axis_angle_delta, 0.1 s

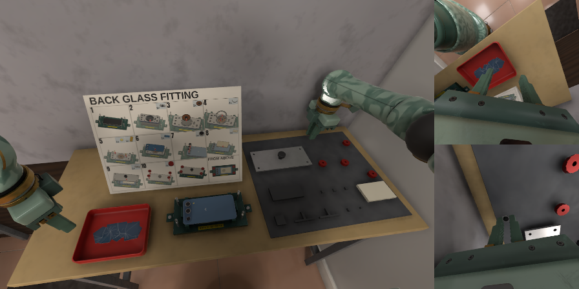R 606 -424 39, 1 1 -100, -100 -3 -1, 14. L 347 317 128, -1 0 -100, 71 71 -1, 56. Base. Head -7 49. Camera 155 -10 546, 66 -8 -75, -12 -99 0

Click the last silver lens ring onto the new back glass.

right position: -1.6 2.7 4.0; rotation: 0.00 0.00 1.00 6.5; gripper: 1.2
left position: -0.1 0.0 0.0
base: 0.0 0.0 0.0
